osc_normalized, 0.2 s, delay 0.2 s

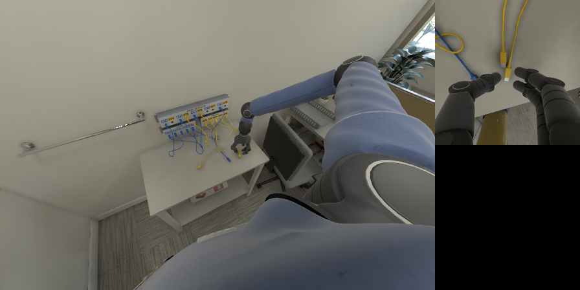R 612 -475 61, 0 0 -100, -43 -91 0, 25, tips 0 -24 177, 15 23 178, -15 23 178. Base. Head -27 51. Camera 124 -44 922, 56 -28 -78, -45 -89 0

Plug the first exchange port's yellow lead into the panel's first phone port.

[-0.004, -0.002, -0.026, 0.000, 0.000, 0.000, 0.69, 0.000, 0.009, -0.001, 0.000, -0.011, 0.002, 0.000, -0.010, -0.002, 0.000, 0.000, 0.000, 0.000, 0.000]
